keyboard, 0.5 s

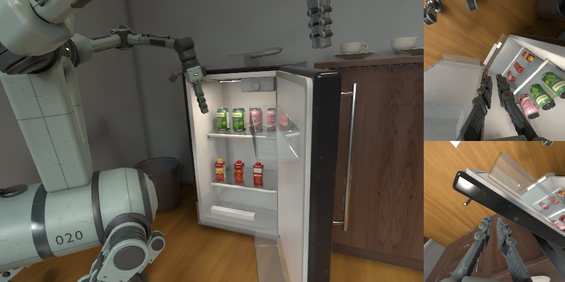R 244 -33 623, 16 98 10, -25 -6 97, 13. L -45 168 1039, 21 98 6, -30 1 96, 11. Camera 827, -2 28 96, 100 8 0

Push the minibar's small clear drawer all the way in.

R> d47 r10 w4 i1 e1 l2 x13 L> d18 f109 s17 i3 e2 l11 x11
